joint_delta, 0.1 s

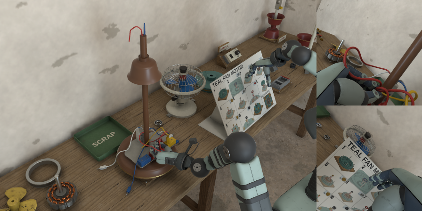R joints 170 18 31 75 59 -49 -41, 499 -243 313, 0 0 -100, 100 0 0, 81, tips 13 -10 103, 18 89 104, 3 90 105, -11 90 102. L joints 154 -1 18 127 58 43 129, 569 234 162, 95 -27 -14, -27 -96 0, 0, tips 16 -34 105, 21 -41 105, 6 -48 106, -8 -34 51. Torso joints 474. Camera -163 769 1060, 63 -47 -61, -60 -80 0

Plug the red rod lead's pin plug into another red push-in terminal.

R496496499494499497499500 L473491495497508507520500t499480492i496509496m499510495r500500499
